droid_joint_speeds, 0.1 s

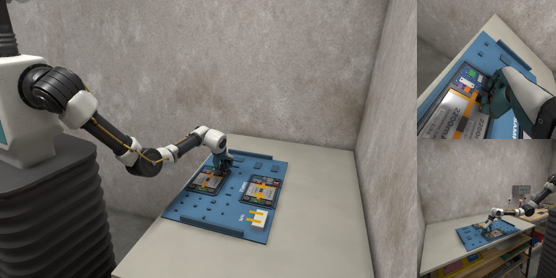R joints 28 18 66 25 -65 -17, 561 -364 13, -9 -1 -100, 99 14 -9, 11, tips 17 28 107, 18 64 104, 6 44 74, -10 40 66, -21 39 59. Torso joints 458. Base. Camera -434 -900 682, 79 47 -40, 51 -86 0

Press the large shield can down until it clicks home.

[-0.10, 0.04, 0.33, 0.01, -0.09, 0.10, 0.92, -0.008, -0.012, -0.012, 0.000, 0.000, 0.000, 0.000, 0.000, 0.000, 0.000, 0.000, 0.000, 0.000, 0.000, 0.000, 0.001, 0.000, 0.000, 0.00]
